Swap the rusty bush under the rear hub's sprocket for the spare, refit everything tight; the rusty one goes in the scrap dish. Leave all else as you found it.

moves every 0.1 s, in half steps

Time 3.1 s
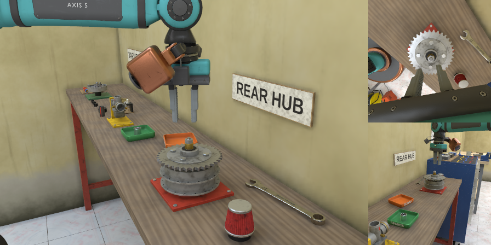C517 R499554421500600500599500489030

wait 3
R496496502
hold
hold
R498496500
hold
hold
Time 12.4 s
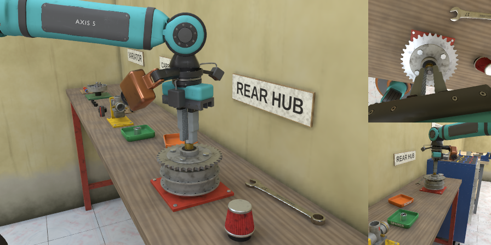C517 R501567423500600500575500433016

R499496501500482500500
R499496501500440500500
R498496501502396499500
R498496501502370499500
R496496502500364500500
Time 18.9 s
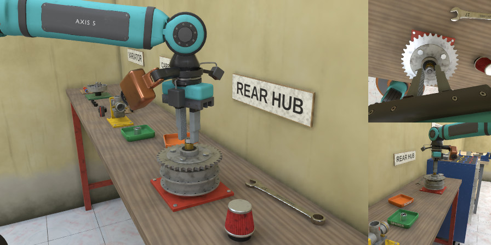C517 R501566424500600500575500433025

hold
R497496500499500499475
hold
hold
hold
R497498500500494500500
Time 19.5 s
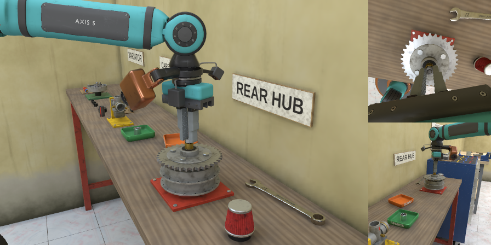C517 R501566423500600500575500433016

R497498500500458500500
R497496500500412500500
R497496500500378500500
R498496501500364500500
R496496501500362500500
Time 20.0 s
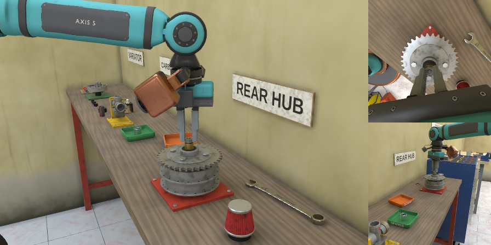C517 R501566423500600500600500499016

R496496500500362498500
R496496502500364498500
R496496501500364500500
R496496500500362500500
R494496500500362500500
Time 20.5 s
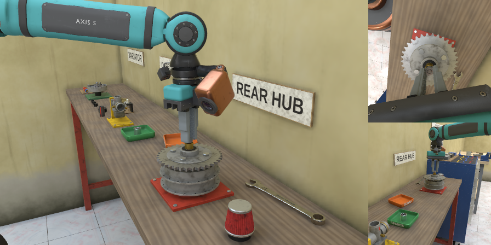C517 R502566423500600500551500586016

R496496501500362500500
R496496500500364500500
R496496499500362500500
R494496500500362500500
R494496499500362500500
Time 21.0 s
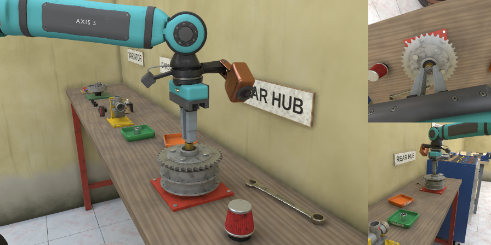C517 R502566424500600500452500588016

R496496500500364500500
R496496499500364500500
R496496498500364500500
R496496498500362500500
R495496498500362500500
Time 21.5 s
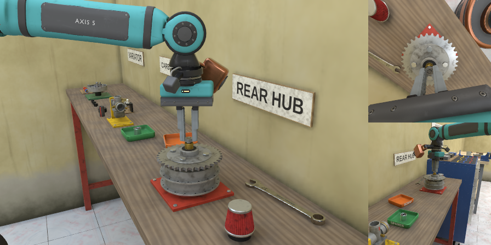C517 R501566424500600500400500503016

R496496499500362500500
R496496498500364500500
R496496499498364499500
R496496498498362499500
R497496497498364499500
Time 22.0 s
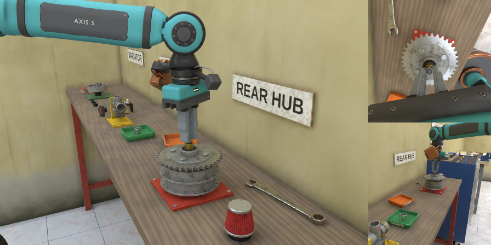C517 R501566424501600501447501415016

R497496500498396501500
R497498499498442501500
R498498499498480501500
hold
hold
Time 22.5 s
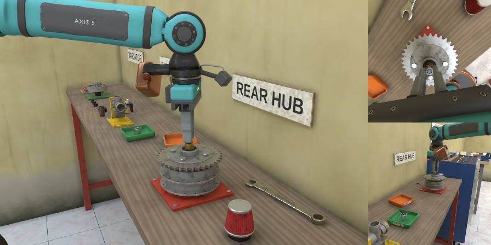C517 R501566424500600501481501402016

R498498498498500500510
R498498498498500500509
R498498500500502500500
R498498500500534500500
R498496500500578500500
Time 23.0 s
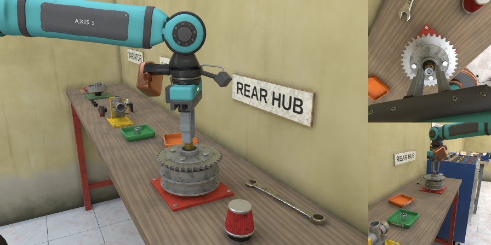C517 R501566423500600500477500403025

R498496500500618500500
R498496501500634500500
R498498501500638500500
R497498500500638500500
R497498501501638498500
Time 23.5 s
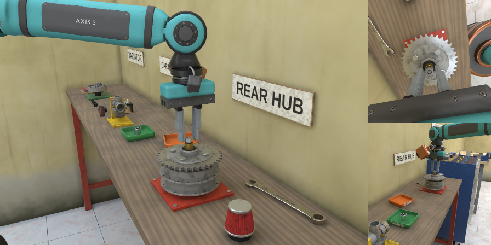C517 R501566423499600500404499473025

R497498501501636498500
R498498502500636498500
R498498500500636500500
R498498500500638500500
R498496501500638500500
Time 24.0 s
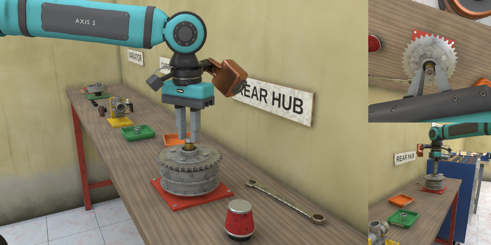C517 R501566423500600500428500569025

R498496501500638500500
R497498500500636500500
R497498501500636500500
R498498501498636499500
R498496500498638500500
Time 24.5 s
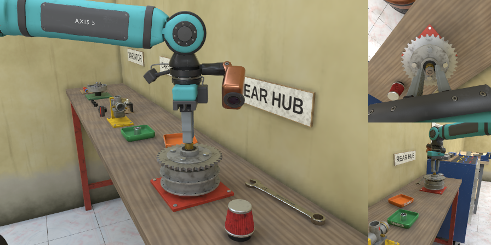C517 R501566424500600501512499599025

R498498500498638500500
R498498501500638500500
R498498501500636500500
R497498500500636500500
R497498500500636500500
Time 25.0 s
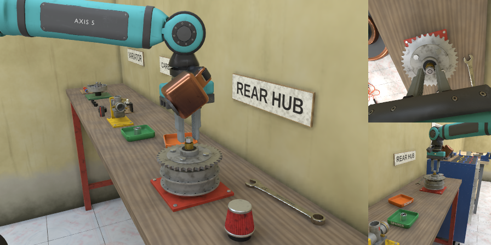C517 R501566423501600500595499530025

R497498501500638500500
R498498502500638500500
R498498500502636502500
R498498500502612502500
R498498501501568502500
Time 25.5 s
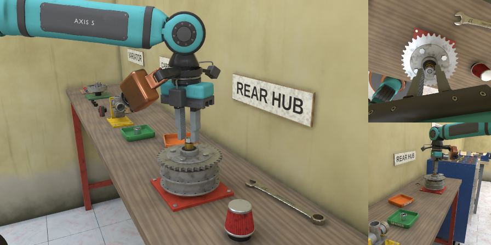C517 R501566423500600500579500438025

hold
hold
hold
R497496500500500500475
hold
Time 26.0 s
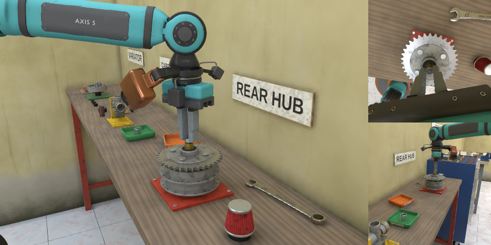C517 R501566423500600500575500434016

hold
hold
R497496500500492500500
R497496500500452500500
R497496500500408500500
R498496501500376500500
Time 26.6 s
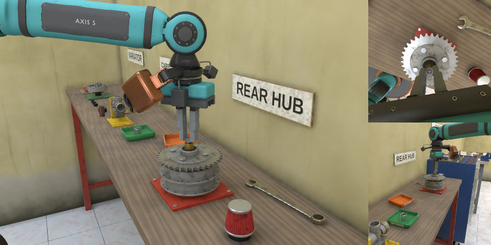C517 R501566423500600500592500461016

R496496502500366500500
R496496501499362498500
R496496500500362498500
R496496502500362498500
R496496501500364500500
